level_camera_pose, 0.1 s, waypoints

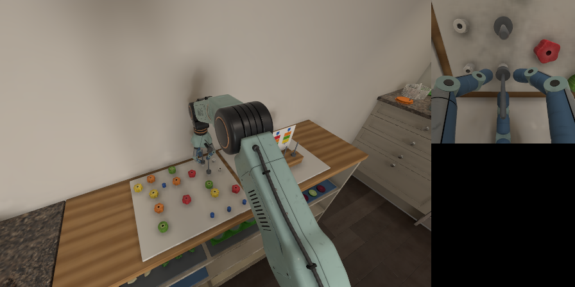R -63 597 623, 0 100 -1, -100 0 6, 33, tips 0 -25 147, 21 12 147, -21 12 147. Base. Head -27 39. Camera 662, 0 63 77, 100 0 0
R484649406500600499400500506033t500500500i500500500m500500500 B500500500 E500500

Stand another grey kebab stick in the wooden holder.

R484655406500600499400500506033i501500500
